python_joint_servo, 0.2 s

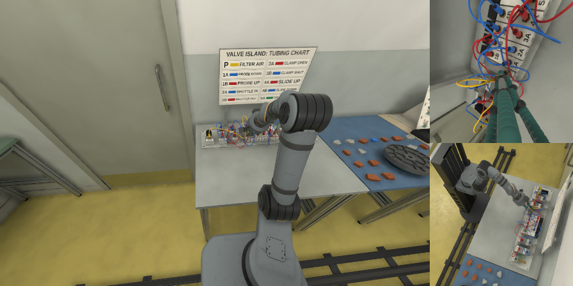R joints 22 -15 11 119 14 17 1, 668 -97 89, 59 0 -81, -39 -87 -29, 14. Torso joints 599. Base. Head -5 44. Camera 21 162 637, 72 -6 -69, -9 -100 0
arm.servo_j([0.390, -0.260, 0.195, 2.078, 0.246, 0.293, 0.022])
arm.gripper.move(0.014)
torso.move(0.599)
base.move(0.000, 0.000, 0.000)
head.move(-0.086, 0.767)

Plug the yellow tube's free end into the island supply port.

arm.servo_j([0.400, -0.275, 0.212, 2.085, 0.267, 0.270, 0.015])
arm.gripper.move(0.000)
